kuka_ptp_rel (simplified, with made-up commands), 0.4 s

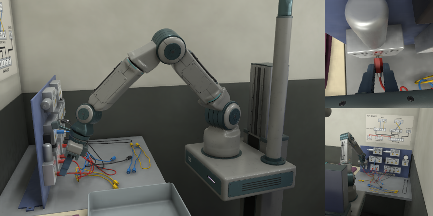R joints -21 40 -29 102 45 20 -31, 675 -6 99, 45 -4 -89, -10 -100 0, 14. Torso joints 520. Base. Camera 648 1034 555, -30 -92 -23, -95 31 -1

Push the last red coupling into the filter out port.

PTP_REL {A1 0.09, A2 0.59, A3 -0.16, A4 -1.02, A5 -0.23, A6 0.53, A7 0.43}
GRIP(0.0)
